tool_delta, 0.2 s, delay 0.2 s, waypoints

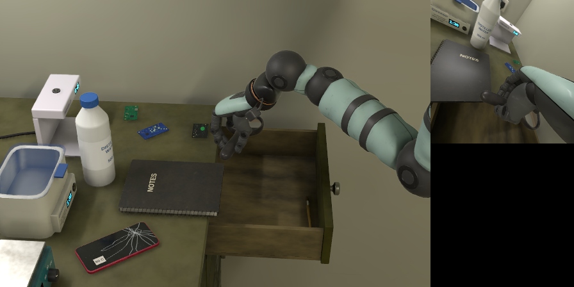R 24 846 1154, 0 100 0, -82 0 58, 20, tips 15 29 123, 22 62 124, 5 66 125, -12 43 55, -28 40 51. Camera 1774, -1 59 81, 100 1 0

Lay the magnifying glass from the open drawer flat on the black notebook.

R538521500500498521485t502526490i499489497m500484492r500500501l500500501
